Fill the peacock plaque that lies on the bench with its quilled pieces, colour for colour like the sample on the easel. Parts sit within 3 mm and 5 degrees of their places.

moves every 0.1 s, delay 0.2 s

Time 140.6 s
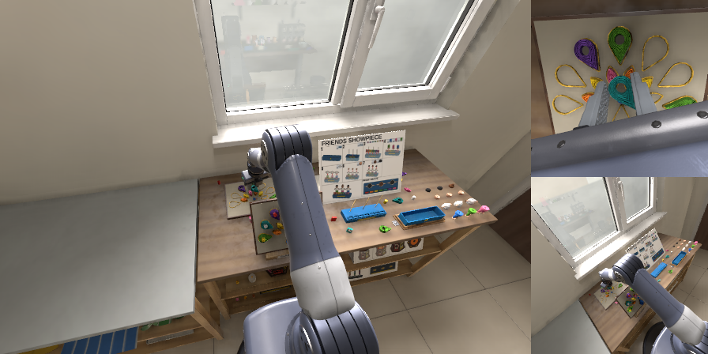C545 R480682416483596523583501555030e509570343

R466510495504481502500
R482510497502490502500
R493508499501496501500
R499504500
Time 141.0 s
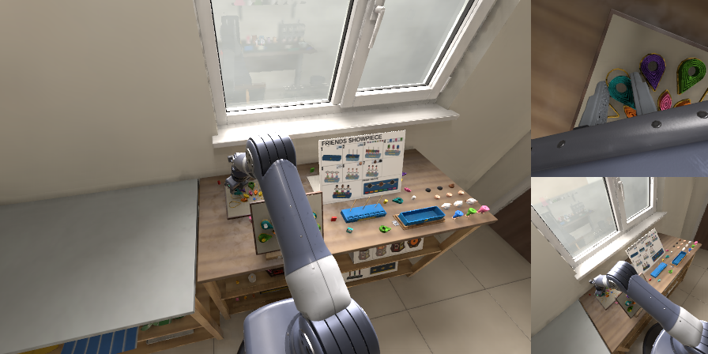C545 R464686414474594521564500577030e503574343

hold
hold
R501502499
R500506500
R500508500
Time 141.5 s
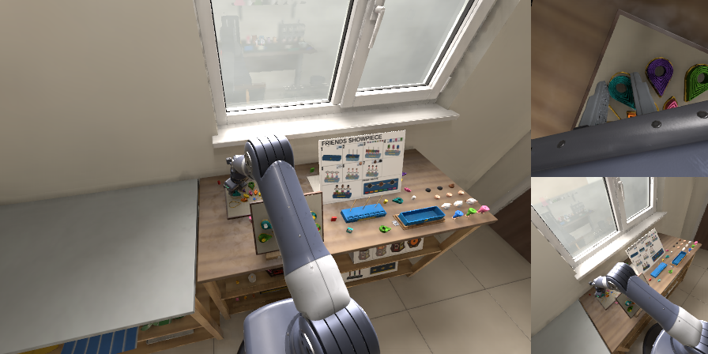C545 R463688414474594522563500578030e503576344

R500506500
R501504499
R501503499
hold
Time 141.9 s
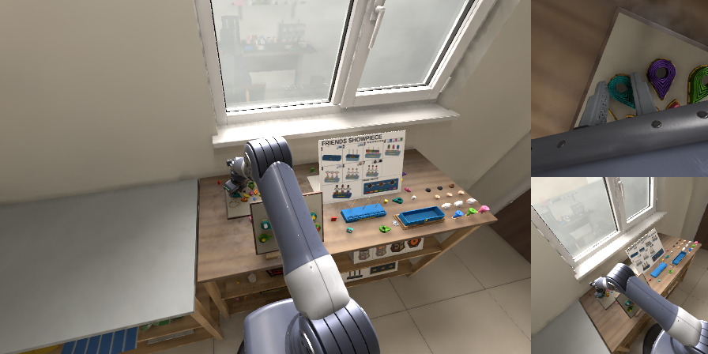C545 R463691415474594522563500578030e502578345

hold
R501500499500500500515
R501500499500500500505
hold
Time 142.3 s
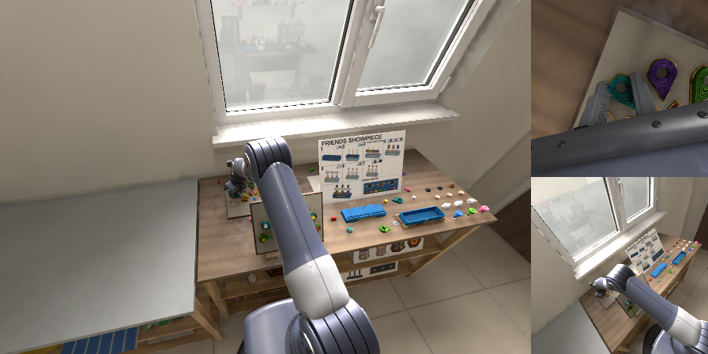C545 R463692415474594521563500578030e502578345

hold
R500497499
R500493499
R502489500
R508489500500499500500
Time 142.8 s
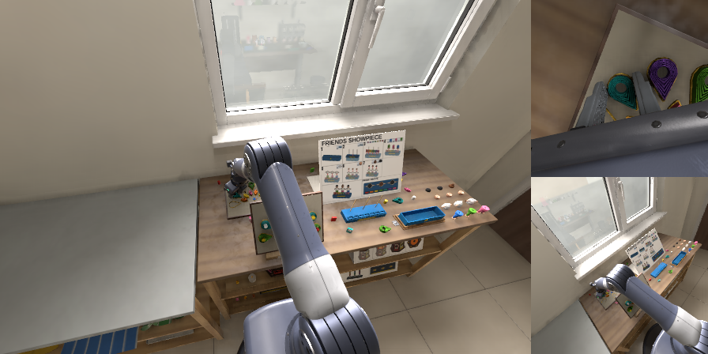C545 R463691414474594521563500578035e502577345

R516490499
R529486499500497499500
R543481499501495498505
R552477498501492496500
